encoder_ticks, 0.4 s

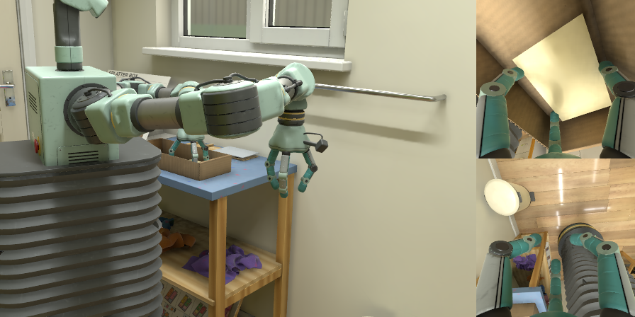R joints 115 69 -108 110 -117 113 18, 423 -392 125, -1 0 -100, -97 26 1, 52, tips 0 -35 147, 30 17 147, -29 17 147. L joints 79 46 -81 117 -134 116 53, 434 202 21, -2 -1 -100, 94 35 -2, 121, tips 0 80 146, 53 -33 149, -54 -34 149. Torso joints 260. Base. Camera -206 -1296 483, 47 85 -26, 88 -48 2
3358,2828,825,3297,718,3339,2248,52,0,-35,147,30,17,147,-29,17,147,2951,2566,1129,3378,528,3366,2647,121,0,80,146,53,-33,149,-54,-34,149,260,0,0,2048

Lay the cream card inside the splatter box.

3357,2828,825,3297,718,3339,2248,52,0,-35,147,29,17,147,-29,17,147,2950,2566,1129,3379,527,3365,2648,128,0,84,145,56,-35,150,-58,-36,149,260,0,0,2048
